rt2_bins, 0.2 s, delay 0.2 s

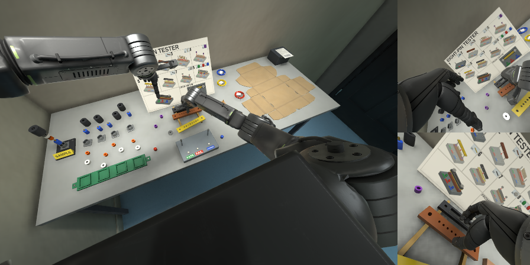R 634 -179 863, 0 0 -100, 100 -3 0, 38, tips 13 14 105, 20 65 105, 5 65 105, -9 34 55, -18 33 50. L 567 -47 1121, 0 0 -100, -100 0 0, 81, tips 13 10 103, 18 -89 104, 3 -90 105, -11 -90 102, -24 -88 86. Base. Camera 117 -28 1495, 47 -21 -86, -40 -92 0

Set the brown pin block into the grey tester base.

0 128 128 119 128 128 128 133 128 128 128 128 128 128 128 128 128 128 128 128 128 128 128 128 128 128 128 128 128 0 128 128 128 128 128 128 128 128 128 128 128 128 128 128 128 128 128 128
